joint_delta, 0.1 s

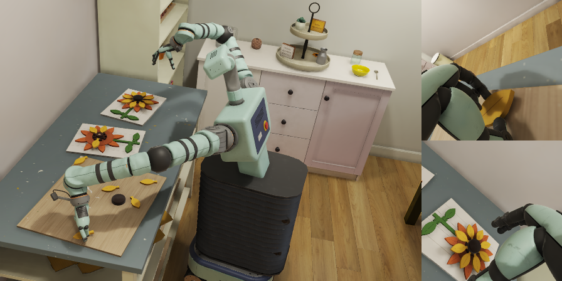R joints 146 68 -82 107 -118 108 -144, 517 -110 299, 0 0 -100, 100 0 0, 81, tips 13 -10 103, 18 89 104, 3 90 105. L joints 97 96 -105 55 -129 108 -98, 418 737 15, -1 1 -100, 74 -67 -1, 17, tips 14 -18 91, 14 -59 91, 5 -37 56. Torso joints 101. Base. Camera -250 1630 1173, 23 -80 -56, -94 -34 10

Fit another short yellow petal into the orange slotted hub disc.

R500501500501500500500500t500500500i500500500 L531503495514468550503497t500498499i500503499m500500500 B500500500
